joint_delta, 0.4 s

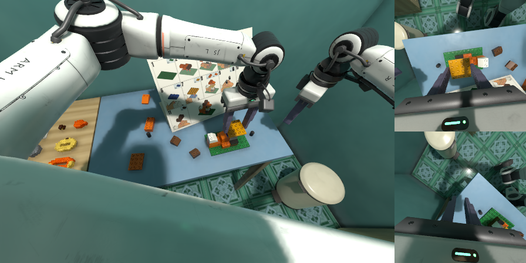R joints 73 39 -70 81 -104 97 -18, 540 -255 88, 0 0 -100, -83 56 0, 26. L joints 94 1 -101 78 -84 81 -77, 451 -56 95, 0 0 -100, -45 89 0, 63. Torso joints 317. Head 12 57. Camera 138 15 513, 53 11 -84, 21 -98 0

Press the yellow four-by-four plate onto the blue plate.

R500499500497500499498500 L486498491495489488494490
